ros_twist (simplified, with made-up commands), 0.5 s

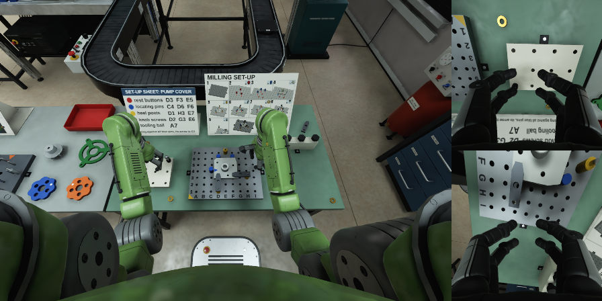R 449 -136 117, 0 0 -100, 97 24 0, 30, tips 18 -23 147, 18 23 147, -18 23 146, -18 -23 147. L 429 305 120, 0 0 -100, -1 100 0, 34, tips 18 25 147, 18 -25 147, -18 -25 147, -18 25 147. Base. Head 0 60. Camera 99 1 809, 50 0 -87, 0 -100 0

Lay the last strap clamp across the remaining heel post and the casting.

right_twist: {linear: {x: 0.137, y: -0.235, z: 0.010}, angular: {x: 0.01, y: 0.01, z: 0.82}}
right_gripper: {position: 0.030}
right_thumb: {thumb_x: 0.000, thumb_y: 0.000, thumb_z: 0.000}
right_index: {index_x: 0.000, index_y: 0.000, index_z: 0.000}
right_middle: {middle_x: 0.000, middle_y: 0.000, middle_z: 0.000}
right_ring: {ring_x: 0.000, ring_y: 0.000, ring_z: 0.000}
left_twist: {linear: {x: 0.001, y: -0.001, z: 0.000}, angular: {x: 0.00, y: 0.00, z: 0.00}}
left_gripper: {position: 0.034}
left_thumb: {thumb_x: 0.000, thumb_y: 0.000, thumb_z: 0.000}
left_index: {index_x: 0.000, index_y: 0.000, index_z: 0.000}
left_middle: {middle_x: 0.000, middle_y: 0.000, middle_z: 0.000}
left_ring: {ring_x: 0.000, ring_y: 0.000, ring_z: 0.000}
cmd_vel: {linear: {x: 0.000, y: 0.000}, angular: {z: 0.000}}
head: {pan: 0.00, tilt: 0.00}
